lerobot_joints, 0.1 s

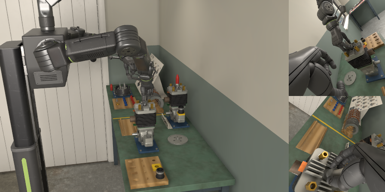R joints 105 16 -130 95 110 -29 -10, 481 6 241, -5 -18 -98, 25 95 -19, 14, tips 13 24 104, 20 50 105, 5 52 104, -9 36 47, -18 35 43. L joints 79 80 -94 114 130 -37 -61, 447 228 313, 12 -29 -95, -35 88 -31, 18, tips 14 -18 90, 14 -60 91, 5 -36 62, -8 -34 55, -18 -32 50. Torso joints 856. Base. Camera 229 -1392 776, 17 93 -34, 98 -18 -2
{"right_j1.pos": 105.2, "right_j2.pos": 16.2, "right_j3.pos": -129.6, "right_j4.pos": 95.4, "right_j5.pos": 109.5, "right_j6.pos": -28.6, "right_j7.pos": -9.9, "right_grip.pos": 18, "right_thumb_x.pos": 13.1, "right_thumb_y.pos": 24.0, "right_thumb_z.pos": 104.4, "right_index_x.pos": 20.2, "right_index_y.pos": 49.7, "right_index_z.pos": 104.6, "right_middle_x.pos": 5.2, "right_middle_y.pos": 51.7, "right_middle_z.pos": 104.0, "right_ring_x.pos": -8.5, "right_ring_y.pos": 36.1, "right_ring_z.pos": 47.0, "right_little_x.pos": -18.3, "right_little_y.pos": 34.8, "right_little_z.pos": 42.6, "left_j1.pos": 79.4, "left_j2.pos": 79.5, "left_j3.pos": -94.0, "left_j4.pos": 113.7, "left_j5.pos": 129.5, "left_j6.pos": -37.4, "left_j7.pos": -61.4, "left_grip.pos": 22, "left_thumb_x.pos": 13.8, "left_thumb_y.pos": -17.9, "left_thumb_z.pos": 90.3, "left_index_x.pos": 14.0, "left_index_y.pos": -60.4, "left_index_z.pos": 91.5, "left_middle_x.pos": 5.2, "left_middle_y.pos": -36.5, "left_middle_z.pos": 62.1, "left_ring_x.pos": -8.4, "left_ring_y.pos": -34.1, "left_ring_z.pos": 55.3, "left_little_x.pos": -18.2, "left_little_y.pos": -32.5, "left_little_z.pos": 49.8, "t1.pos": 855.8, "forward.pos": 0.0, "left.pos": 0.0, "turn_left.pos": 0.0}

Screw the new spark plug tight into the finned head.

{"right_j1.pos": 114.4, "right_j2.pos": 7.8, "right_j3.pos": -140.9, "right_j4.pos": 101.0, "right_j5.pos": 86.8, "right_j6.pos": -21.6, "right_j7.pos": 47.9, "right_grip.pos": 0, "right_thumb_x.pos": 13.4, "right_thumb_y.pos": 41.8, "right_thumb_z.pos": 98.1, "right_index_x.pos": 19.0, "right_index_y.pos": 44.9, "right_index_z.pos": 102.9, "right_middle_x.pos": 4.9, "right_middle_y.pos": 45.3, "right_middle_z.pos": 102.0, "right_ring_x.pos": -9.1, "right_ring_y.pos": 35.6, "right_ring_z.pos": 46.6, "right_little_x.pos": -17.7, "right_little_y.pos": 34.1, "right_little_z.pos": 43.1, "left_j1.pos": 79.6, "left_j2.pos": 79.5, "left_j3.pos": -94.0, "left_j4.pos": 113.8, "left_j5.pos": 129.2, "left_j6.pos": -37.4, "left_j7.pos": -61.0, "left_grip.pos": 23, "left_thumb_x.pos": 13.8, "left_thumb_y.pos": -17.8, "left_thumb_z.pos": 90.3, "left_index_x.pos": 14.1, "left_index_y.pos": -60.1, "left_index_z.pos": 91.4, "left_middle_x.pos": 5.2, "left_middle_y.pos": -36.5, "left_middle_z.pos": 61.7, "left_ring_x.pos": -8.4, "left_ring_y.pos": -34.2, "left_ring_z.pos": 55.3, "left_little_x.pos": -17.4, "left_little_y.pos": -32.7, "left_little_z.pos": 50.1, "t1.pos": 855.6, "forward.pos": 0.1, "left.pos": -0.1, "turn_left.pos": 0.0}
